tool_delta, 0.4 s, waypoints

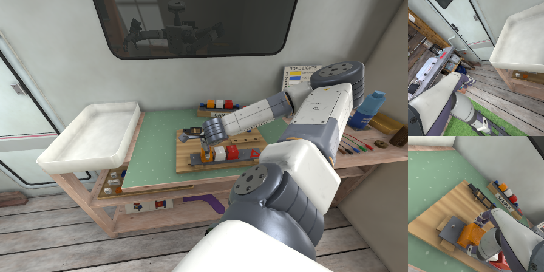R 10 489 496, 3 100 2, -14 -2 99, 42, tips 15 18 124, 24 74 125, 6 74 125, -10 43 56, -22 42 51. L -493 295 210, 0 100 0, 86 0 -52, 96, tips 15 12 123, 21 -106 124, 4 -106 125, -13 -107 122, -28 -104 102. Base. Head -59 39. Camera 553, 0 63 78, 100 0 0

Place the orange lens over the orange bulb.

R500500504501500501485t500504500i500498500m500498500r500499501l501500500 L500500500 B500500500
